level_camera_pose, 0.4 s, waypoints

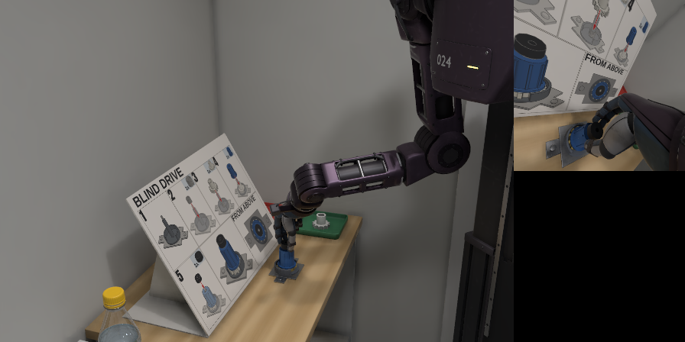R 50 601 1123, 0 100 0, -36 0 93, 27, tips 13 18 105, 20 57 106, 5 58 106, -8 34 56, -18 33 50. Base. Camera 674, -1 36 93, 100 2 0
R513650531500600500464500593027t500500500i500500500m500500500r500500500l500500500 B500500500

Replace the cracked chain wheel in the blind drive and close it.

R513650531500600500458500591019t500507500i500499500m500499499
